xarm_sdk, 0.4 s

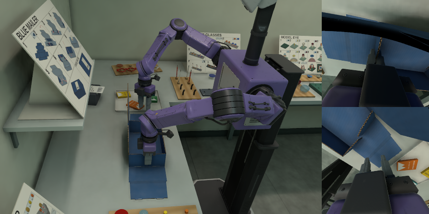R 486 -129 929, -2 8 -100, 77 -64 -7, 33. L 501 186 857, 0 0 -100, -5 -100 0, 6. Base. Camera 626 987 1661, -17 -82 -54, -99 15 8
right.set_servo_cartesian([486.2, -129.2, 928.9, -176.1, -2.4, 49.9])
right.set_gripper_position(302)
left.set_servo_cartesian([501.0, 186.0, 857.1, 179.8, 0.1, -2.7])
left.set_gripper_position(57)
base.move(0.0, 0.0, 0.0)

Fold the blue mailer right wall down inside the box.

right.set_servo_cartesian([482.6, -220.7, 905.5, -170.1, -0.5, 4.0])
right.set_gripper_position(67)
left.set_servo_cartesian([502.9, 192.5, 848.9, 170.4, 0.0, -2.7])
left.set_gripper_position(3)
